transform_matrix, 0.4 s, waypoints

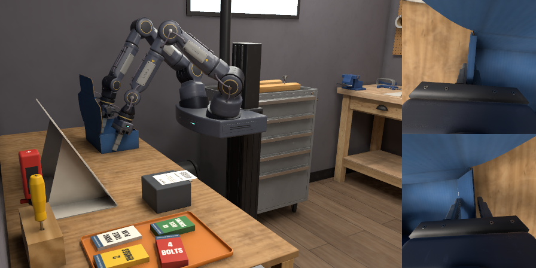R 561 -157 45, 31 2 -95, 3 -100 -2, 40. L 561 79 21, 40 2 -92, 4 -100 0, 9. Base. Camera 974 1578 494, -47 -84 -26, -88 48 1
right matrix: 0.951 0.029 0.308 0.561 0.022 -0.999 0.024 -0.157 0.308 -0.016 -0.951 0.045; gripper: 0.040
left matrix: 0.915 0.035 0.402 0.561 0.030 -0.999 0.018 0.079 0.403 -0.004 -0.915 0.021; gripper: 0.009
base: 0.000 0.000 0.000

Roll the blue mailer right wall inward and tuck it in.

right matrix: 0.905 0.021 0.425 0.571 0.019 -1.000 0.008 -0.165 0.426 0.001 -0.905 0.031; gripper: 0.000
left matrix: 0.905 0.038 0.424 0.562 0.034 -0.999 0.017 0.076 0.424 -0.001 -0.905 0.014; gripper: 0.000
